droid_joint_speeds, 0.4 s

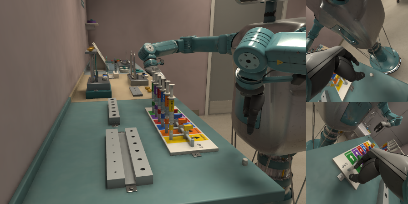R joints 97 62 -94 99 126 -74 -81, 434 -252 67, 0 3 -100, -34 94 2, 13, tips 15 25 124, 16 63 125, 7 44 74. L joints 92 90 -79 136 126 -78 -72, 266 273 112, 0 0 -100, 41 91 0, 16, tips 15 -25 125, 16 -69 125, 6 -43 74. Torso joints 251. Base. Camera 573 833 335, -10 -96 -26, -99 10 0

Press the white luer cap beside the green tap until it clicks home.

[0.05, -0.01, -0.08, 0.04, 0.01, 0.06, 0.02, 0.79, 0.000, 0.000, 0.000, 0.000, 0.012, -0.001, 0.000, 0.000, 0.000, 0.00, 0.00, 0.00, 0.00, 0.00, 0.00, -0.01, 0.83, 0.000, 0.000, 0.000, 0.000, 0.000, 0.000, 0.000, 0.000, 0.000, 0.000, 0.000, 0.000, 0.000]
